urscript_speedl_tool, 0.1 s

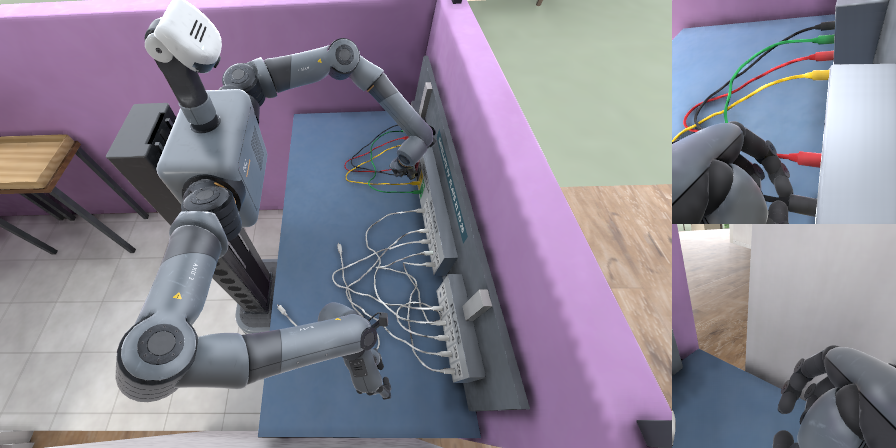R 82 842 88, 40 91 11, 10 8 -99, 6, tips 17 31 108, 25 62 109, 6 44 75, -13 40 66. L 246 912 786, 41 91 -8, 54 -32 -78, 0, tips 14 -38 107, 25 -54 110, 6 -44 67, -13 -42 59. Base. Camera 984, -3 85 53, 100 4 0

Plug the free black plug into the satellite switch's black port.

speedl(in_tool([-0.006, 0.001, 0.003, 0.00, 0.00, 0.00]), a=5) # right
rq_move(240) # right
set_thumb([0.000, 0.000, 0.000]) # right
set_index([0.000, 0.000, 0.000]) # right
set_middle([0.000, 0.000, 0.000]) # right
set_ring([0.000, 0.000, 0.000]) # right
speedl(in_tool([0.001, 0.007, -0.020, 0.00, 0.00, 0.00]), a=5) # left
rq_move(238) # left
set_thumb([0.004, 0.010, 0.001]) # left
set_index([0.001, -0.017, 0.000]) # left
set_middle([0.000, 0.000, 0.000]) # left
set_ring([0.001, -0.003, 0.018]) # left
set_base([-0.002, 0.000, 0.01])
